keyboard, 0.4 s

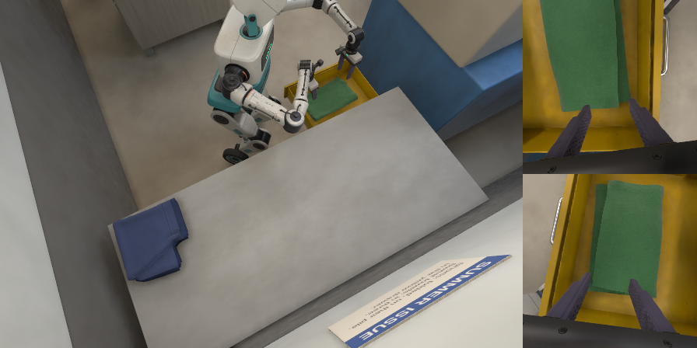R 242 1370 961, 24 96 14, 47 1 -88, 68. L 436 1367 1088, 2 100 -2, -54 3 84, 68. Base. Camera 2154, -2 94 33, 100 2 0

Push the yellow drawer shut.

R> a3 r32 s13 k1 q1 l1 L> a9 r23 w30 k7 q11 j1 x33
